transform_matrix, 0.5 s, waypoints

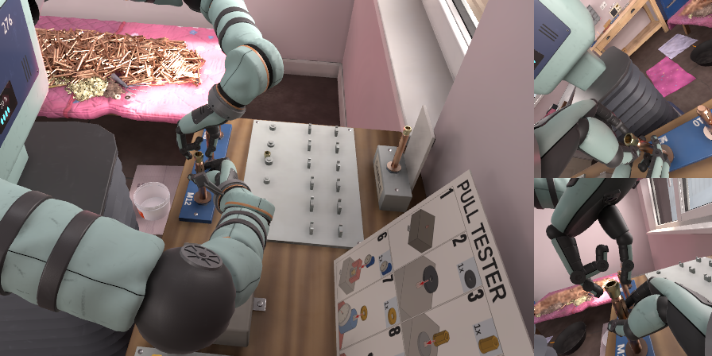R 322 63 80, -76 46 -46, 52 85 0, 3, tips 13 28 105, 13 51 105, 5 37 62. L 330 59 136, 0 0 -100, 99 12 0, 12, tips 13 -22 104, 13 -57 105, 5 -37 61. Base. Camera 387 -512 668, 8 68 -72, 100 -8 4
right matrix: -0.387 0.520 -0.761 0.322 0.240 0.854 0.462 0.063 0.890 -0.004 -0.455 0.080; gripper: 0.003; thumb: 0.013 0.028 0.105; index: 0.013 0.051 0.105; middle: 0.005 0.037 0.062
left matrix: -0.119 0.993 0.000 0.330 0.993 0.119 -0.002 0.059 -0.002 0.000 -1.000 0.136; gripper: 0.012; thumb: 0.013 -0.022 0.104; index: 0.013 -0.057 0.105; middle: 0.005 -0.037 0.061
base: 0.000 0.000 0.000

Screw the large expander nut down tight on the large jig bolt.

right matrix: -0.387 0.520 -0.761 0.322 0.240 0.854 0.461 0.064 0.890 -0.004 -0.455 0.080; gripper: 0.004; thumb: 0.013 0.027 0.105; index: 0.013 0.052 0.105; middle: 0.005 0.037 0.063
left matrix: -0.903 0.430 0.003 0.330 0.430 0.903 0.000 0.059 -0.003 0.002 -1.000 0.136; index: 0.012 -0.056 0.105; middle: 0.005 -0.037 0.062
